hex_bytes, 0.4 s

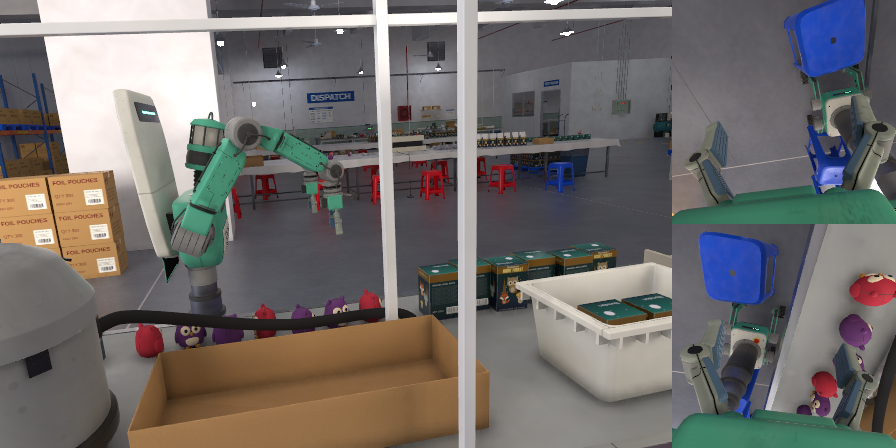R -23 382 1613, 2 100 1, 19 0 -98, 108. L -130 392 2062, 0 100 0, 18 0 -98, 116. Base. Camera 646, -1 22 98, 100 6 0

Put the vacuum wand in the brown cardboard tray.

739C6886480A8FD7648908008057FE800800800000801804800
